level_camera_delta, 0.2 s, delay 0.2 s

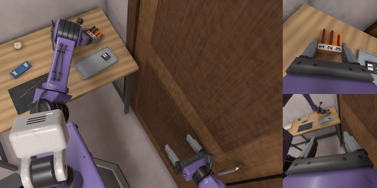R 207 882 190, -43 39 82, 90 7 44, 80. L -169 1177 848, 52 61 59, 75 0 -66, 68. Camera 2002, 8 92 39, 100 -8 0

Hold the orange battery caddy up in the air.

R472525546495487494431 L517442465500530500490
